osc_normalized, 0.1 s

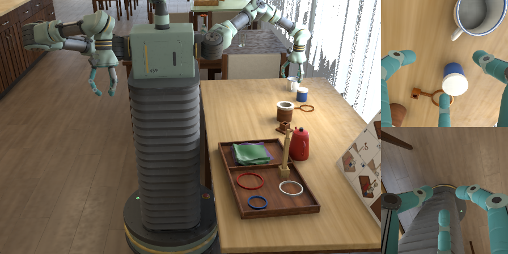R 423 -190 339, 25 0 -97, -70 -70 -18, 38, tips 0 -27 147, 23 13 146, -23 13 147. L -246 689 118, -5 -4 -100, -72 70 1, 88, tips 0 52 147, 45 -26 147, -45 -26 147. Base. Camera 1732 88 883, -88 1 -47, 3 100 -2

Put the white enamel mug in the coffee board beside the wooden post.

[0.000, 0.000, 0.000, 0.000, 0.000, 0.000, 0.47, 0.000, 0.000, 0.000, 0.000, 0.000, 0.000, 0.000, 0.000, 0.000, -0.145, 0.041, -0.024, 0.015, 0.047, 0.066, -0.25, 0.000, 0.000, 0.000, 0.000, 0.000, 0.000, 0.000, 0.000, 0.000, 0.000, 0.000, 0.000]
